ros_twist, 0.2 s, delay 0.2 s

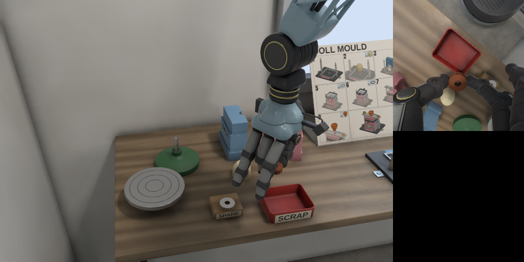R 596 136 118, 0 0 -100, -67 74 0, 28, tips 0 -28 175, 30 96 176, 0 23 178, -30 101 174. Camera -65 332 639, 85 -2 -53, -4 -100 -2

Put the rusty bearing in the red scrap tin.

twist: {linear: {x: -0.016, y: -0.023, z: -0.040}, angular: {x: 0.00, y: -0.01, z: 0.09}}
gripper: {position: 0.013}
thumb: {thumb_x: 0.000, thumb_y: 0.000, thumb_z: 0.000}
index: {index_x: 0.000, index_y: 0.000, index_z: 0.000}
middle: {middle_x: 0.000, middle_y: 0.000, middle_z: 0.000}
ring: {ring_x: 0.000, ring_y: 0.000, ring_z: 0.000}
